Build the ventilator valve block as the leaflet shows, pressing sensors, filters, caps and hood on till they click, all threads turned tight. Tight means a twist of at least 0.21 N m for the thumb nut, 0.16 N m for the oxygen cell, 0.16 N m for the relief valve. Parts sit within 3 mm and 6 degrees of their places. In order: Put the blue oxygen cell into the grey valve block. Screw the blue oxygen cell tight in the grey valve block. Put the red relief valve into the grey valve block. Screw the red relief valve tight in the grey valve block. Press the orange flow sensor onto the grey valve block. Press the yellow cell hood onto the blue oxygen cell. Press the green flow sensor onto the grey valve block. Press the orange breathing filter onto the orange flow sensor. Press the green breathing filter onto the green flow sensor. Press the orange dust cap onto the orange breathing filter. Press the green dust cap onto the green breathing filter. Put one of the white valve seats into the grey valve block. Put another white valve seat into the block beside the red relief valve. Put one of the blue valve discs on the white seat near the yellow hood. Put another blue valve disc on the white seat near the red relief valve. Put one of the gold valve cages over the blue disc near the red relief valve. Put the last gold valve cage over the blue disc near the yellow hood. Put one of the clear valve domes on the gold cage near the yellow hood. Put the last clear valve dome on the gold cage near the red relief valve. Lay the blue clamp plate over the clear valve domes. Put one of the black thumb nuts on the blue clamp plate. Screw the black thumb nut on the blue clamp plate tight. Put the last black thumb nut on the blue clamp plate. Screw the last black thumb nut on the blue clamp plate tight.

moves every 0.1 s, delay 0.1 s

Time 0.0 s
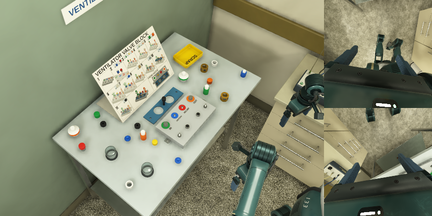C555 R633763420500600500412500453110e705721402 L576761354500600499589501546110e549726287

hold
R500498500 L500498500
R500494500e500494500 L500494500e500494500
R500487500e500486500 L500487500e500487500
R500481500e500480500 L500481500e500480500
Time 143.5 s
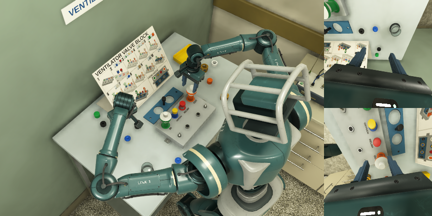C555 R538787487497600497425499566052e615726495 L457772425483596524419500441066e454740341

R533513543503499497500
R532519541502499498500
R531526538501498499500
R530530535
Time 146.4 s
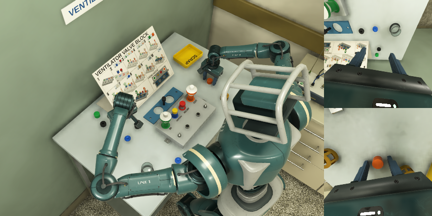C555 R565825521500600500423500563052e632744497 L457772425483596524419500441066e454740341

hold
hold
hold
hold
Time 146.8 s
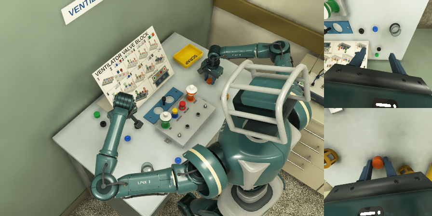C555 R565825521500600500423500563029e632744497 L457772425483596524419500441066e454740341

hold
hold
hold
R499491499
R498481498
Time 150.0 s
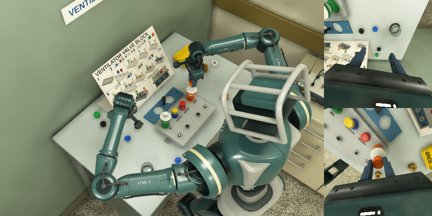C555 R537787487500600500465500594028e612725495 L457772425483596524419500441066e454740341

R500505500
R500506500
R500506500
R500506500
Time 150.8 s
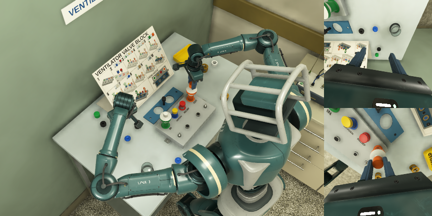C555 R537792487500600499465501594028e611727495 L457772425483596524419500441066e454740341

R500506500
R500506500
R500506500
R500505500
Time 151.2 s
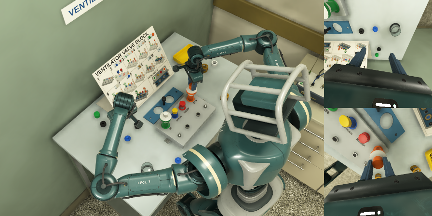C555 R537794487501600499465501594028e611728495 L457772425483596524419500441066e454740341

R500504500
hold
hold
R500506500
R500510500
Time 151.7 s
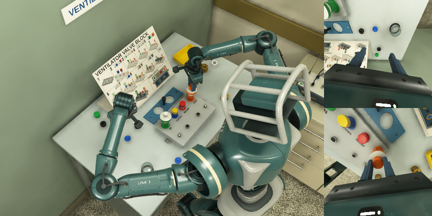C555 R537795487500600500465500594028e611729495 L457772425483596524419500441066e454740341

R500513500
R500516500
hold
hold
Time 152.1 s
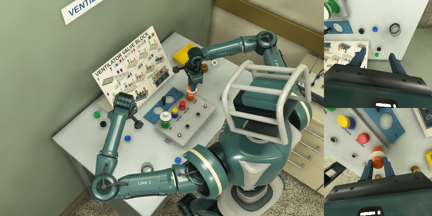C555 R537795487500600500465500594028e611729495 L457772424483596524419500441066e454740341

R500509500
R500503500
R500500500
R500498500
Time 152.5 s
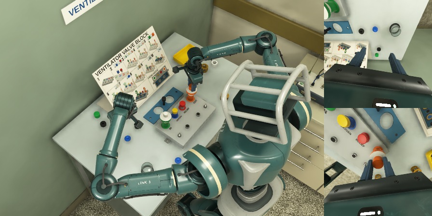C555 R537795487500600499465501594028e611729495 L457772425483596524419500441066e454740341

R500497500
hold
hold
R500500500
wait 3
R500500500500500500513
hold
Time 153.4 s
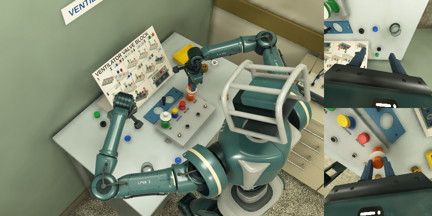C555 R537795487500600499465501594030e611729495 L457772425483596524419500441066e454740341

hold
hold
R500496500 L498500500500501500486
R500487500 L493500499501502501500
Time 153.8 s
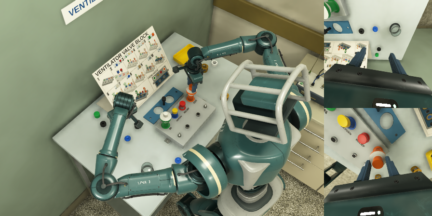C555 R537795487500600499465501594041e611729495 L457772425483596524419500442063e454740341

R504481502 L487504499502504501500
R515482506 L480514503502506501500
R527489510500500501500 L474524509502508502500
R536498512 L471530516503511502500
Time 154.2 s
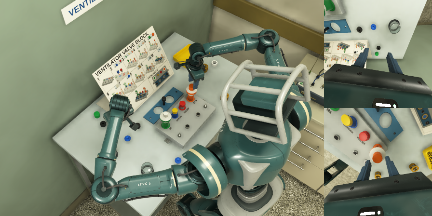C555 R542788489500600499465500594041e618726496 L449777426483595528414500448052e454742339

R539504511500499500500 L469531521504512502500
R536506510 L468531526505513502500
R529506509500500499500 L467529530505513503500
R522506508 L468527532506514502500
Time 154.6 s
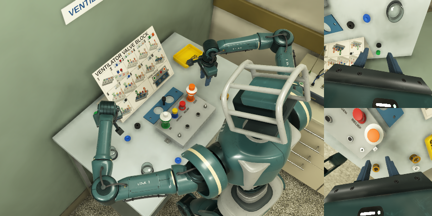C555 R555790493499600500464500593041e632729496 L438788435486593535407500462052e454747343

R515506506 L469525534506514502500
L469523536506513502500
L472522537506512502500
L476524538505509501500
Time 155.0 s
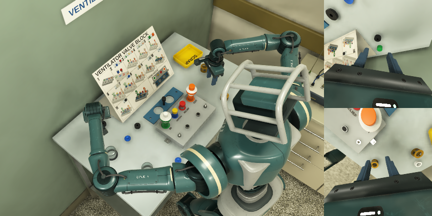C555 R561791495500600499464500593041e636730496 L425798449491589545402500481052e454752356

R500500500 L482525536504507501500
L489524533
L494521527502502500500
L497517522
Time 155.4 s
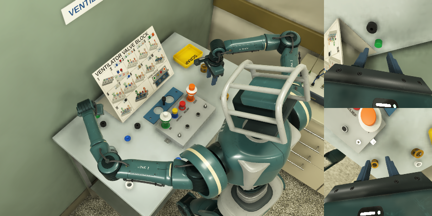C555 R561791495500600499464500593041e636730496 L417809464495587549401500490052e457757372

L498512514
L500505508
hold
hold
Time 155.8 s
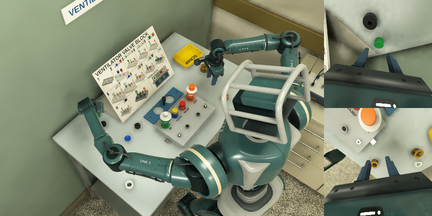C555 R561791495500600499464500593041e636730496 L417812468495586550401500490052e458759377

hold
hold
L500500500
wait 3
L500506501
L500513501499500501500
L501518501
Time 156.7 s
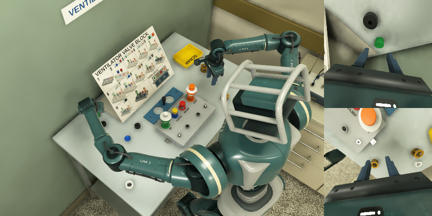C555 R561791495500600499464500593041e636730496 L417814469495587550401500490052e459760378

L500519500
L500516500
L500512500
L500507500
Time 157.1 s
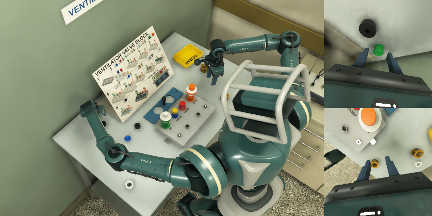C555 R561791495500600499464501593041e636730496 L417820469494587549401499490052e460763379

hold
hold
L500499500500500500466
hold
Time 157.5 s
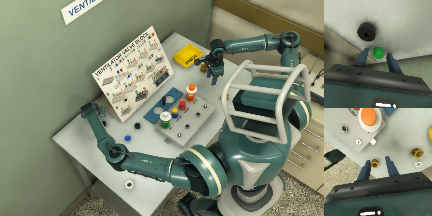C555 R561791495500600499464500593041e636730496 L417822469494587549401499490052e460763379

hold
hold
hold
hold
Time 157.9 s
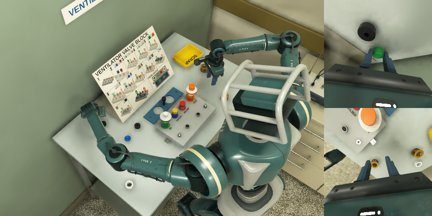C555 R561791495500600499464501593041e636730496 L417822469494587549401499490029e460763379

hold
hold
L500492497
L501484493
L504478483500501500500
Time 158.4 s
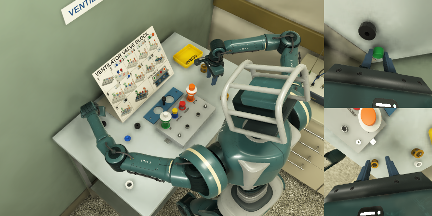C555 R561791495500600499464501593041e636730496 L417818467494587549401499490029e459762376

L510478474499503499500
L518476468499507499500e489486457
L528476468498511499500e491484460
L538478471497515499500
